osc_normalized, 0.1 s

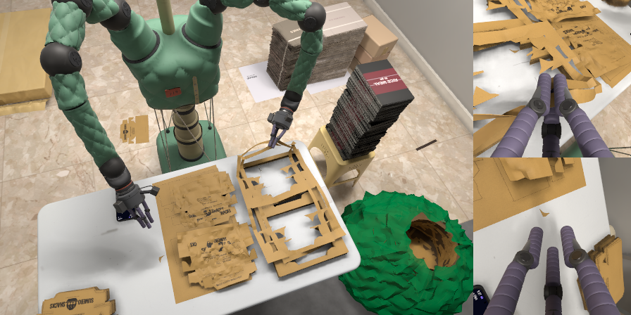R 665 -257 899, 66 21 -72, 69 23 69, 23. L 468 303 870, 69 -64 -32, -30 -67 68, 5. Camera 1064 -86 1989, -45 18 -87, 30 95 4

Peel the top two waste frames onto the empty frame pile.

[0.000, 0.000, 0.000, 0.000, 0.000, 0.000, 0.54, -0.014, 0.001, -0.066, -0.002, 0.016, -0.005, 1.00]
